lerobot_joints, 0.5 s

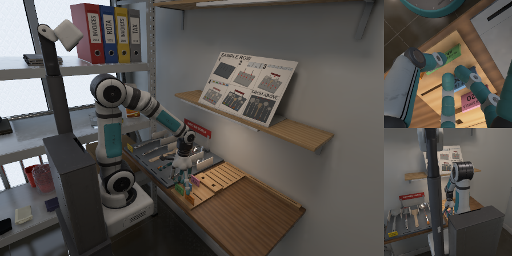R joints 8 -6 138 -1 56 -7, 350 -41 67, -14 1 -99, 99 0 -14, 18, tips 0 -17 147, 112 -36 130, 10 14 146, -10 14 147, -113 -36 129. Torso joints 609. Base. Camera -200 -707 748, 62 67 -41, 75 -66 6
{"j1.pos": 7.6, "j2.pos": -6.4, "j3.pos": 138.2, "j4.pos": -0.6, "j5.pos": 56.1, "j6.pos": -7.0, "grip.pos": 12, "thumb_x.pos": 0.0, "thumb_y.pos": -16.6, "thumb_z.pos": 146.6, "index_x.pos": 112.2, "index_y.pos": -36.3, "index_z.pos": 129.6, "middle_x.pos": 10.3, "middle_y.pos": 13.9, "middle_z.pos": 146.4, "ring_x.pos": -10.1, "ring_y.pos": 14.3, "ring_z.pos": 146.7, "little_x.pos": -112.8, "little_y.pos": -36.4, "little_z.pos": 129.0, "t1.pos": 608.6, "forward.pos": 0.0, "left.pos": 0.0, "turn_left.pos": 0.0}

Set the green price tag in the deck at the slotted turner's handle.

{"j1.pos": 9.1, "j2.pos": -5.6, "j3.pos": 137.6, "j4.pos": -1.6, "j5.pos": 56.2, "j6.pos": -7.9, "grip.pos": 11, "thumb_x.pos": 0.0, "thumb_y.pos": -16.6, "thumb_z.pos": 146.6, "index_x.pos": 112.4, "index_y.pos": -36.5, "index_z.pos": 129.4, "middle_x.pos": 10.3, "middle_y.pos": 13.2, "middle_z.pos": 146.7, "ring_x.pos": -10.3, "ring_y.pos": 14.1, "ring_z.pos": 146.9, "little_x.pos": -112.9, "little_y.pos": -36.3, "little_z.pos": 129.0, "t1.pos": 608.6, "forward.pos": 0.1, "left.pos": -0.1, "turn_left.pos": 0.0}
